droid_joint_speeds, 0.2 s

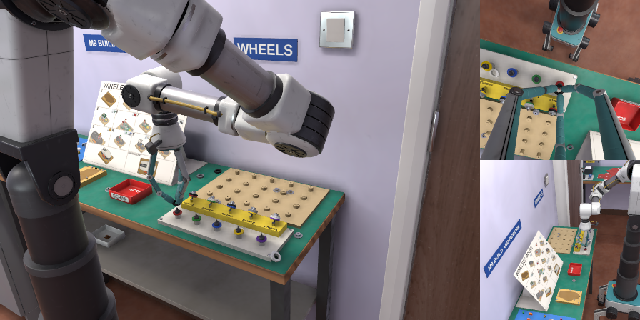R joints 49 24 -91 126 49 -98 20, 325 32 66, 0 0 -100, 18 98 0, 11, tips 0 -13 199, 9 6 198, -10 6 198. Torso joints 487. Camera -268 -622 545, 73 55 -40, 58 -81 -5

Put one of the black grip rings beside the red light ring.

[-0.05, 0.00, -0.05, -0.08, -0.08, 0.08, -0.04, 1.00, 0.000, 0.000, 0.000, 0.000, 0.000, 0.000, 0.000, 0.000, 0.000, 0.000]
